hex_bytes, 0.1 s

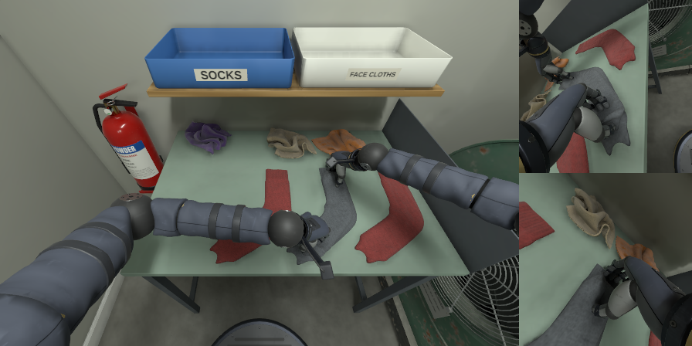R 269 581 499, 0 100 0, -14 0 99, 63, tips 15 8 124, 21 85 125, 4 86 125, -12 86 122, -28 88 109. L 145 582 241, 0 100 0, -82 0 -58, 33, tips 15 -24 124, 21 -71 125, 4 -73 125, -13 -69 121, -27 -70 110. Base. Head 0 49. Camera 1401, 0 75 66, 100 0 0

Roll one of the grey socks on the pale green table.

80481180780080080059080080080080080080080080080080080080080080080080A815800800800800A9E80080080080080C7FC800800800800800800800800800800800800800800
